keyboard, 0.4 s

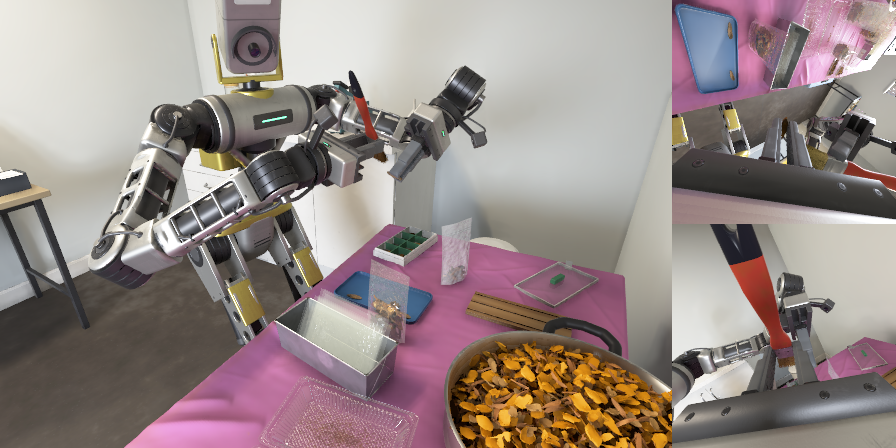R 55 160 676, 73 -5 68, 67 25 -70, 25. L 111 225 704, -64 68 -36, -38 -69 -62, 9. Base. Camera 520, -1 42 91, 100 4 0

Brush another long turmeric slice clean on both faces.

R> a11 f12 s6 i9 e3 l9 x10 L> d1 f2 w1 k8 q3 j9 x1
